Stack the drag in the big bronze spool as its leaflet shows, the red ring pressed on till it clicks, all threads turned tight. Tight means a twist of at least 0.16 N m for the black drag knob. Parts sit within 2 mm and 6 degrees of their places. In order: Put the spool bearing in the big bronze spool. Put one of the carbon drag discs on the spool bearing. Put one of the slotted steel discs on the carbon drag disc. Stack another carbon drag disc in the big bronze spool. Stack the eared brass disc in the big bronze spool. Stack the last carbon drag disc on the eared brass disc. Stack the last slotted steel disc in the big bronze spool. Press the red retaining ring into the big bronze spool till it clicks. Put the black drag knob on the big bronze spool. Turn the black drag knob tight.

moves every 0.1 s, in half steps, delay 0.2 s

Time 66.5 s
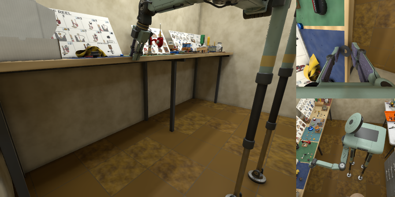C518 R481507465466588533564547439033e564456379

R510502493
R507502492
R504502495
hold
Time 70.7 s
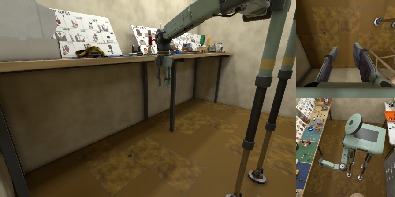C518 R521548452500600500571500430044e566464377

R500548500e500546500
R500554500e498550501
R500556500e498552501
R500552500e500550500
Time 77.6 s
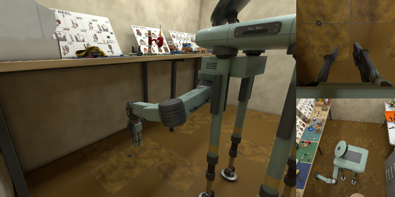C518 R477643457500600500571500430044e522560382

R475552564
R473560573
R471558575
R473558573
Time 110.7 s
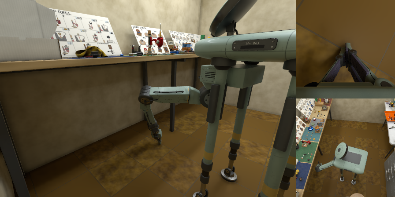C518 R528698543526590536595483475000e498568473

R500500500500500500510
R500500503500500500505
hold
hold
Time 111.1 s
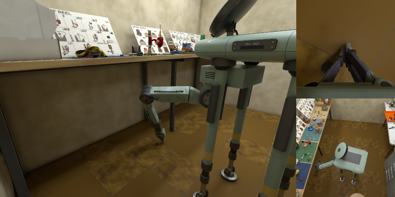C518 R531698545526590536595482475000e499568476

hold
R497498500
R499488498500504503500e496498488
R499478498496510505500e496492488
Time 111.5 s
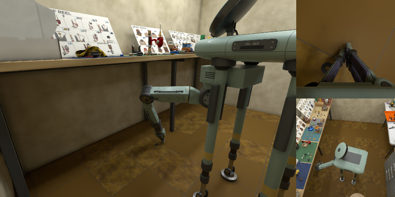C518 R531698545526590536595482475000e499568476

R494476499491520512500e496492488
R490482497486530515500e497504490
R488488494483536518500e497512490
R484490492483536520500e499514496
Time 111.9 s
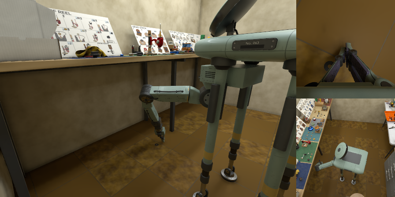C518 R530694545524592530593487466000e498567473

R482498493483538520500e502524503
R482500493483538520500e504524509
R481500492483538520500e506528511
R481500492483536520500e507514520
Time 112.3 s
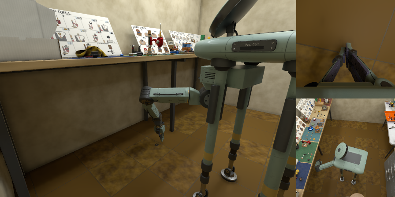C518 R527693543516598513583493444000e498571473

R478498491483536520500
R481500492483536520500e512496536
R480500493483538520500e513504533
R481500494483536520500e513506530
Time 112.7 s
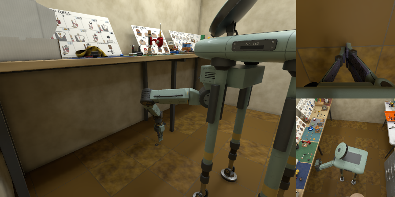C518 R523693541504600498566496425000e500572478

R482500493483536520500e512512526
R481500492483536520500e513512528
R481502492483536520500e513508528
R480498493484538522500e512512523
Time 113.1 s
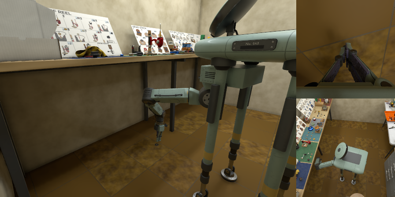C518 R519693540485598486542494409000e503574484

R480498493484536522500e512510523
R481498494483536520500e512514519
R484500495485530516500e508516511
R489500496490522513500e506510508
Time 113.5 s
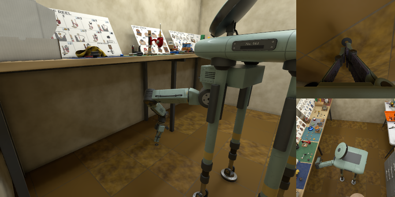C518 R515692538469593482521488403000e505576488

hold
hold
R497500500500500500500
hold
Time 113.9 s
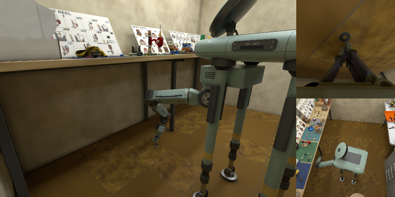C518 R513692538459589481509483402000e506578489

hold
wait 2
R502512499
R503522500
R504526499
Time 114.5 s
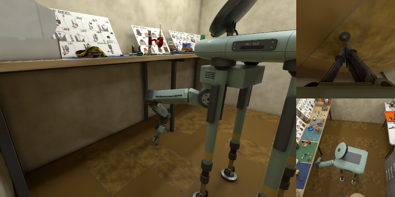C518 R512693538460589481509483402000e506578489

R502520499
R500518500e503520498
R501514502e501526492
R509508506e502526493
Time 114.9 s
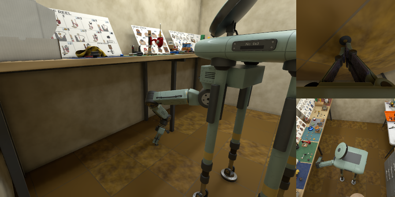C518 R513697537459589481509483402000e507582490

R518504511e506522501
R532504519e512518513
R541504521e518516524
R548504527
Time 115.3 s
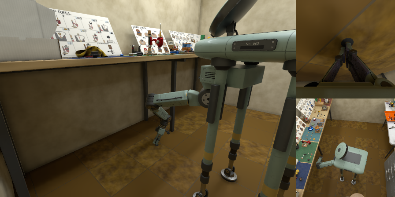C518 R515698539459589481509483402000e508586490

R548504527
R549504528
R546504525
R545504526
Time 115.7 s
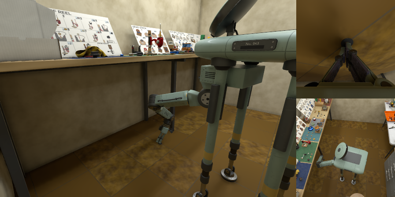C518 R523698544459589481509483402000e513588496

R546504528
R545504526500500500500
R548504527
R545504526
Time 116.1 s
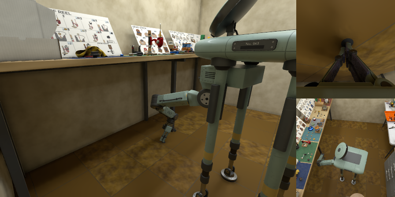C518 R533698550459589481509483402000e518590502

R548504527
R546504525
R550504527e534518525
R550504530
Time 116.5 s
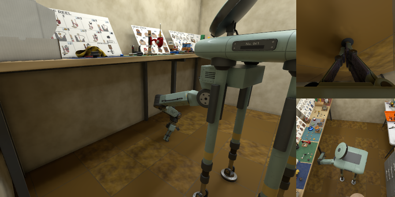C518 R541698555459589481509483402000e524592508

R548504527
R543504527
R548504527
R545504526
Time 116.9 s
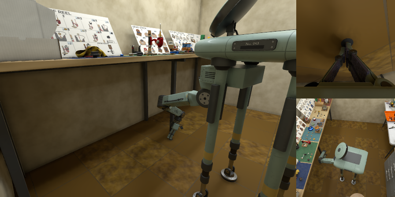C518 R552698561459589480509483402000e531594513

R544504525
R546504525
R545502526
R547504529
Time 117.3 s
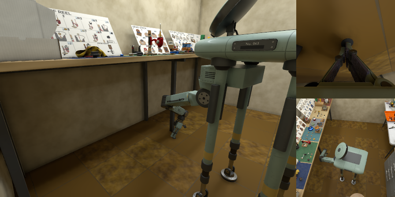C518 R559698566458589480509482402000e539596519

R543502527
R545502526
R545502526
R542504526
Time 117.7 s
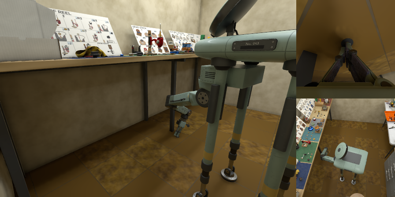C518 R569698571459589480509482402000e548597523

R535502523
R529502518
R517502512
hold
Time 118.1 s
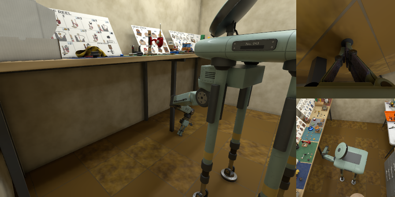C518 R577698576459589480509482402000e556598526

R503502500
hold
hold
hold
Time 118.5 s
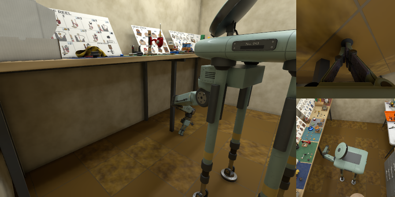C518 R578698577459589481509483402000e557598526

R499492498
R499480498
R502468496
R508466491
R513474488
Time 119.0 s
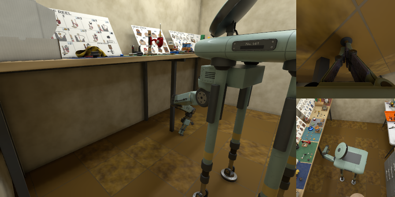C518 R579695577459589481509483402000e555596526

R512486489
R507494492
R503498498
hold
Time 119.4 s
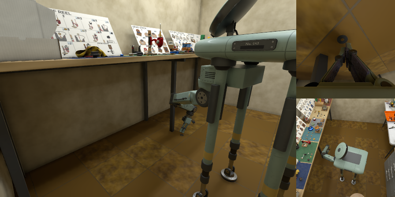C518 R581691575459589481509483402000e553594527

hold
R500498500e496506498
Re493510498
Re490512500
Re488512501
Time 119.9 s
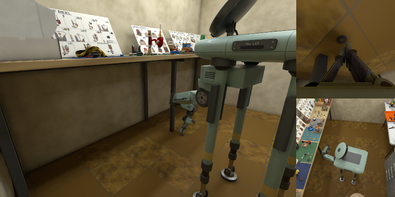C518 R581691575459589481509483402000e553595526

Re490512500
R500502500e493510500
Re497506500
hold
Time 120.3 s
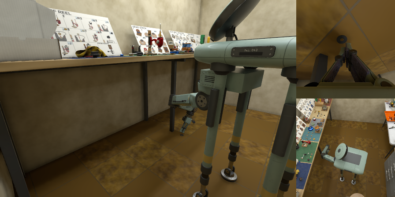C518 R581691575459589481509483402000e551597527

hold
hold
hold
hold
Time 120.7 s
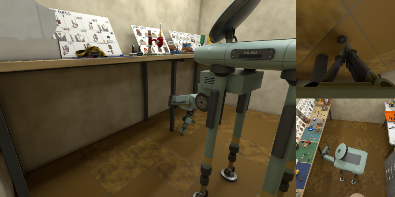C518 R581691575459589481509483402000e551598527

Re501486504
Re506476511
R500498500500500500512e507468512
R502500499508498501500e496470505
R504500499522496503500
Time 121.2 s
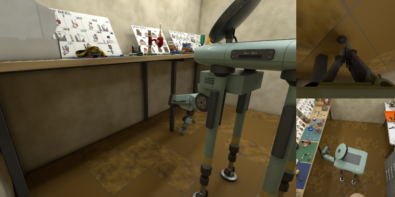C518 R581691575459589481509483402000e552594528

R506502495534492505500
R508504494539490505500
R508504494542488506500
R508502494545488506500
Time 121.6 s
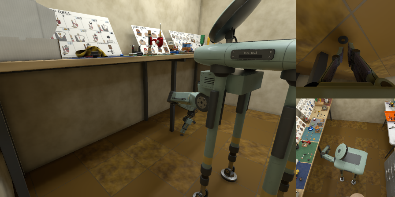C518 R582691574457590497514504401012e548590528

R508502494545488506500
R508502494545490506500
R508502494543490507500
R508502494543490507500
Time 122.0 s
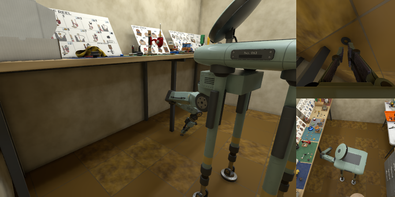C518 R584692573453586519520532407012e546589527

R510502493545488506500
R507500492545488506500
R507500492544488509500e536526508
R507502492544490509500
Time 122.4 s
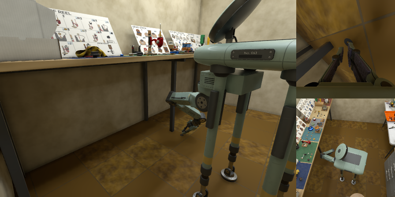C518 R585692572447574541525560424012e549593527

R508502494546490508500
R507504492543490507500e544540502
R507506492545488506500e563528510
R505506494543488507500e578520514
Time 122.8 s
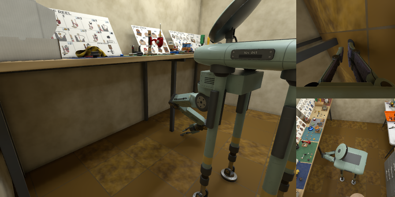C518 R587692570438553558526584452012e557600528

R505510496535492506500e570518510
R505516496520496503500e548516504
R502512499508498501500e526510501
R500506500
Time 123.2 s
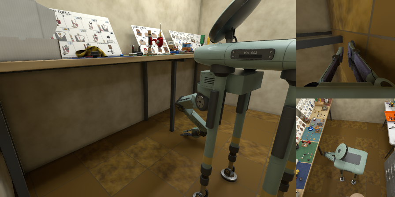C518 R588694569433536565525593474012e570604530

hold
hold
hold
hold
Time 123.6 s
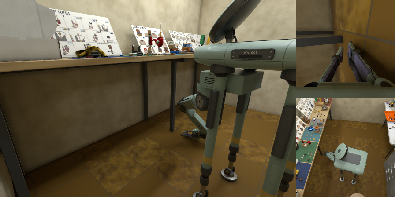C518 R588695569433534566525594476012e572605530

hold
R500508500
R500514500e517502502
R502514499e521496504
R501508502e521496504
R500508500e511498502
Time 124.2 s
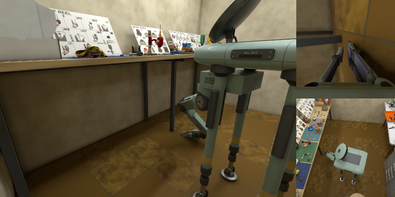C518 R588697569433534566525594476012e574605530

R500506500
hold
hold
hold
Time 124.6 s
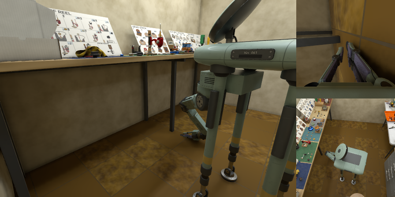C518 R588699569433534566525594476012e576605530

hold
hold
R500504500
Re512496503
R500504500
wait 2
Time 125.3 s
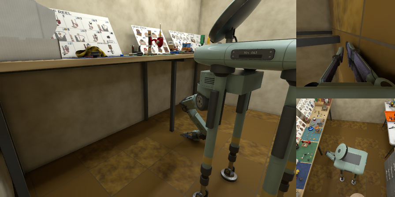C518 R588699569433534566524594476011e577604531

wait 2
R495502506
R488500511
R483498518
R480500520
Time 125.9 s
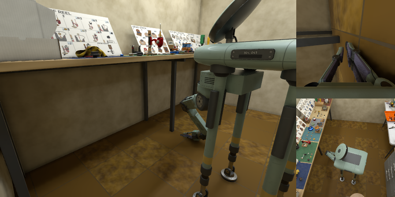C518 R588699569433534566524594476011e577604531

R478500521
R479502518
R479502518
R479502518
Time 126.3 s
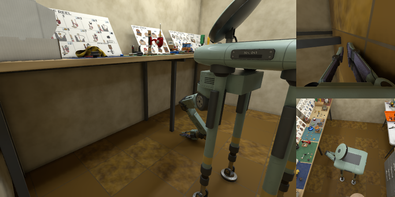C518 R584699573433534566525594476012e575602531

R477502520
R479502518
R479500518e483500498
R479500518e480502497
